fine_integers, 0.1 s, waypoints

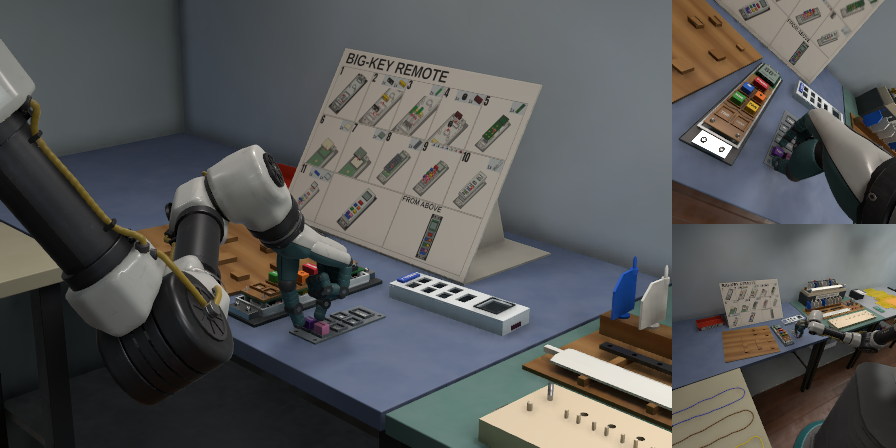R 439 -465 24, 0 1 -100, 71 -71 -1, 9, tips 15 30 125, 15 63 126, 7 44 71, -10 40 63, -21 39 57. Base. Camera -866 -582 582, 95 6 -32, 6 -100 -1
43935,-46540,2448,-28926,-11954,6,851,1537,3007,12452,1533,6307,12583,658,4409,7099,-951,4015,6323,-2140,3930,5723,0,0,0

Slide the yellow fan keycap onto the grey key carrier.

44446,-46509,4334,-28924,-11805,-100,701,1539,3170,12452,1562,6285,12590,657,4408,7291,-951,4018,6518,-2129,3932,5821,-36,-33,1
